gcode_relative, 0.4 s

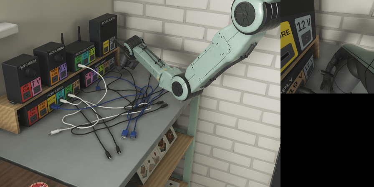R 731 -386 19, 52 -1 -86, -3 -100 0, 0, tips 23 42 128, 25 67 131, 8 54 76, -14 51 67. Base. Camera -47 1004 707, 39 -80 -46, -90 -45 2

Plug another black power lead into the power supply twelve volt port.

G91 G1 X2.0 Y-0.4 Z-1.7 A0.0 B0.0 C0.0 S0.1
M100 (thumb) -1.9 -6.0 3.0
M100 (index) -1.7 5.9 3.1
M100 (middle) 0.0 -0.1 -1.5
